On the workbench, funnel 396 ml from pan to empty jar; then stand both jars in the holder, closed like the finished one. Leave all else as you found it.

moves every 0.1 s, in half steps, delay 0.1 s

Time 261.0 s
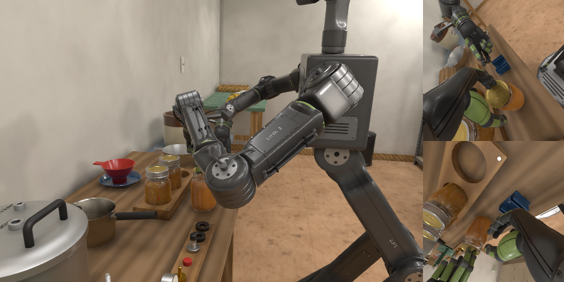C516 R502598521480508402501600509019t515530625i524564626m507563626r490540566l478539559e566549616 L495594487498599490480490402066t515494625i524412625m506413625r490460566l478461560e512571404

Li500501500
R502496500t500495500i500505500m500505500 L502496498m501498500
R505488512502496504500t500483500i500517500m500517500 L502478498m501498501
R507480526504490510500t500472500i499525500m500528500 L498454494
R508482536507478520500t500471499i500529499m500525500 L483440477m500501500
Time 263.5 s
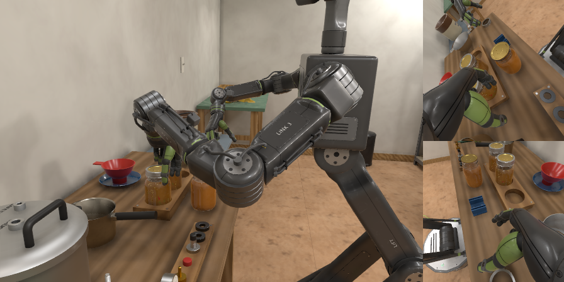C516 R516602572549584474430519431090t515494624i524600625m507599625r490540566l478539559e580544620 L474591461498599489480489403067t515494625i524412625m507413625r490460566l478461560e515564392

R518516541504448534500
R518518543504448536500
R518520543502448536500
R520524543500448534500
R520526543500448534500
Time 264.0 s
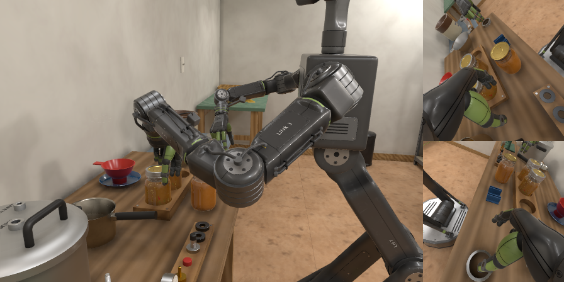C516 R520608585525597495467504406090t515494624i524600625m507599625r490540566l478539559e584544621 L474591461498599489480489403067t515494625i524412625m507413625r490460566l478461560e515564392

R518524539500454530500
R514520531499460526500
R511514525499468520500
R509510518501478514500
R504504508500488506500
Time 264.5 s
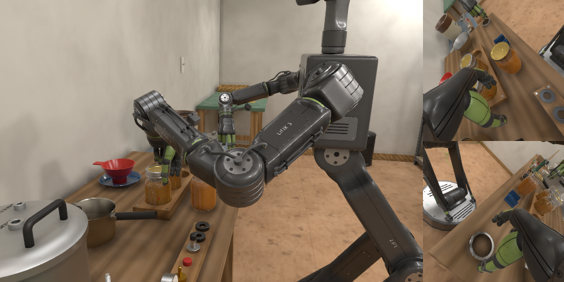C516 R523614595502600499503499400090t515494624i524600625m507599625r490540566l478539559e588544621 L474591461498599489480489403067t515494625i524412625m507413625r490460566l478461560e515564392

R502500502500496502500
hold
hold
hold
hold
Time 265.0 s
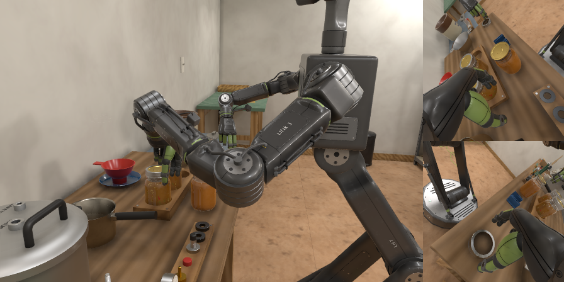C516 R523615595500600499507499400090t515494624i524600625m507599625r490540566l478539559e588544621 L474591461498599489480489403067t515494625i524412625m507413625r490460566l478461560e515564392

R500518494
R498538492
R498544494
R498540496e486510497
R502534498e488508497
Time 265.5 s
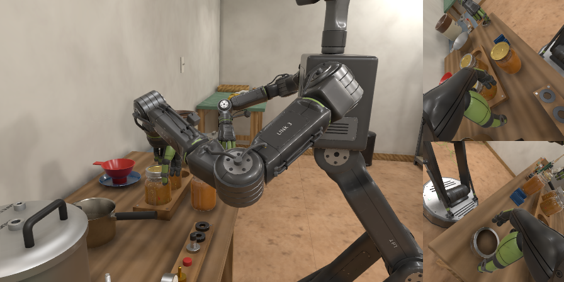C516 R522623594500600499507499400090t515494624i524600625m507599625r490540566l478539559e586547621 L474591461498599489480489403067t515494625i524412625m507413625r490460566l478461560e515564392

R500524498
R502512498
hold
hold
hold
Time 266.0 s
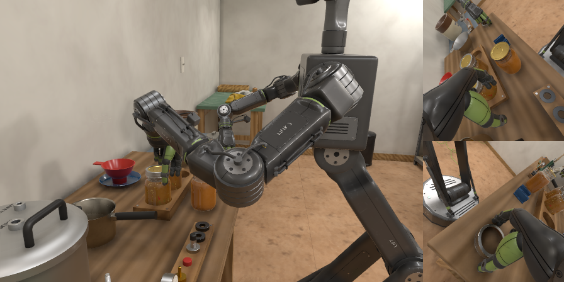C516 R522627594500600499507499400090t515494624i524600625m507600625r490540566l478539559e584549620 L474591461498599489480489403067t515494625i524412625m507413625r490460566l478461560e515564392

Rt500512500i500488500m500487500
hold
Rt500511500i500489500m500488500
Rt500500499m500499500
Rt500507500i500497500m500497500
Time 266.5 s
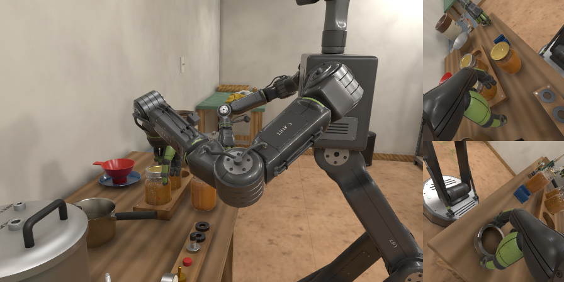C516 R522627594500600499507499400069t515504624i524588625m507588625r490540566l478539559e585549620 L474591460498599489480489403067t515494625i524412625m507413625r490460566l478461560e515564392

Rt501522499i499492500m499490499r500500497l501500498
Rt502536495i499485499m499484497
Rt503537494i498482499m499482497r500500497l501500497
Rt503538493i498480498m500480496r500500497
Ri498479498r500500497l501500498
